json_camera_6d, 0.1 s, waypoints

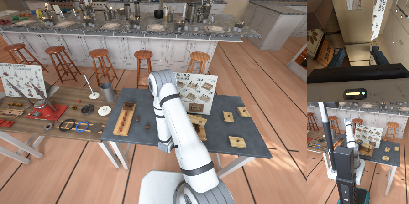R 193 106 804, 56 -60 57, 0 -69 -72, 72. Base. Camera 1563, 0 -69 -72
{"arm": {"position": [0.193, 0.106, 0.804], "rotation": [-0.830, -0.401, 0.389, -0.003, -0.693, -0.721], "gripper": 0.072}, "base": [0.000, 0.000, 0.000]}

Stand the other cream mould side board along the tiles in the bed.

{"arm": {"position": [0.191, 0.110, 0.799], "rotation": [-0.826, -0.413, 0.382, 0.008, -0.688, -0.726], "gripper": 0.072}, "base": [0.001, 0.000, 0.000]}
